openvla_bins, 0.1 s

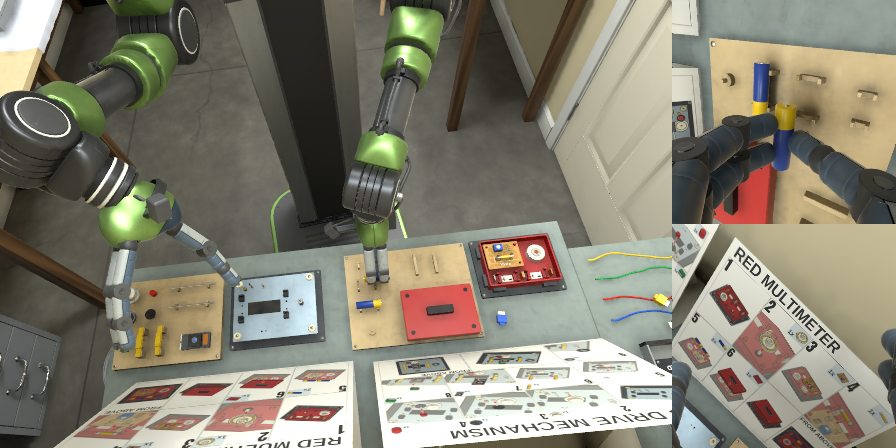R -186 95 526, 36 92 16, -64 37 -67, 126, tips 0 -75 146, 12 74 147, -12 74 147. L 77 93 840, 12 82 55, -2 -56 83, 7, tips 0 12 146, 12 -12 147, -12 -12 147. Base. Camera 845, -10 -47 -88

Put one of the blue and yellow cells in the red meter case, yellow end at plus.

128 128 128 128 128 128 255 128 128 128 128 128 128 128 128 128 149 127 127 134 128 128 0 128 128 128 128 128 128 128 128 128 128 128 128
